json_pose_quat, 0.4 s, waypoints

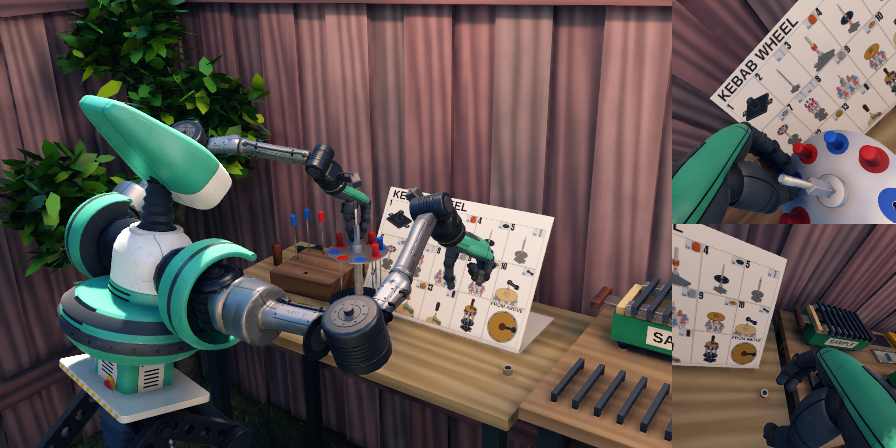R 541 -393 241, 5 16 -99, 94 -34 0, 45, tips 15 17 124, 24 76 125, 7 77 125, -10 40 66, -21 39 60. L 587 -23 233, -6 2 -100, -100 0 6, 10, tips 14 -34 126, 22 -57 126, 5 -61 127, -10 -40 60, -21 -40 54. Base. Camera -529 -1230 888, 61 70 -36, 74 -67 -5
{"right": {"position": [0.541, -0.393, 0.241], "rotation": [0.051, -0.816, -0.572, -0.068], "gripper": 0.045, "thumb": [0.015, 0.017, 0.124], "index": [0.024, 0.076, 0.125], "middle": [0.007, 0.077, 0.125], "ring": [-0.010, 0.040, 0.066], "little": [-0.021, 0.039, 0.060]}, "left": {"position": [0.587, -0.023, 0.233], "rotation": [0.014, 0.707, -0.707, -0.031], "gripper": 0.010, "thumb": [0.014, -0.034, 0.126], "index": [0.022, -0.057, 0.126], "middle": [0.005, -0.061, 0.127], "ring": [-0.010, -0.040, 0.060], "little": [-0.021, -0.040, 0.054]}, "base": [0.000, 0.000, 0.000]}

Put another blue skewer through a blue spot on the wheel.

{"right": {"thumb": [0.015, 0.016, 0.124], "index": [0.024, 0.076, 0.126]}, "left": {"position": [0.588, -0.008, 0.273], "rotation": [0.014, 0.701, -0.713, -0.032], "gripper": 0.023, "thumb": [0.015, -0.026, 0.125], "index": [0.022, -0.065, 0.125], "middle": [0.005, -0.069, 0.125], "ring": [-0.010, -0.040, 0.062], "little": [-0.021, -0.040, 0.056]}}
